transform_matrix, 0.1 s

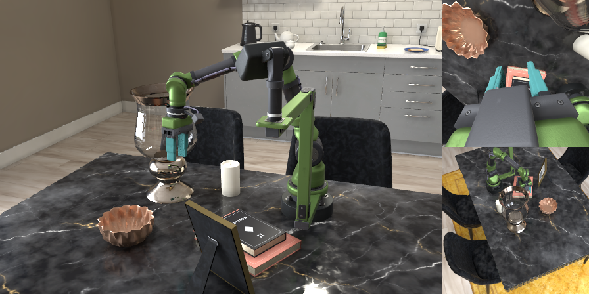R 372 191 1010, 5 8 -100, -16 -98 -8, 46. Camera -237 1309 1502, 36 -87 -35, -93 -37 -3
matrix: 0.985 -0.164 0.046 0.372 -0.167 -0.983 0.077 0.191 0.033 -0.084 -0.996 1.010; gripper: 0.046

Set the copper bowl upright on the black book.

matrix: 0.977 -0.207 0.050 0.401 -0.211 -0.972 0.100 0.224 0.028 -0.108 -0.994 0.978
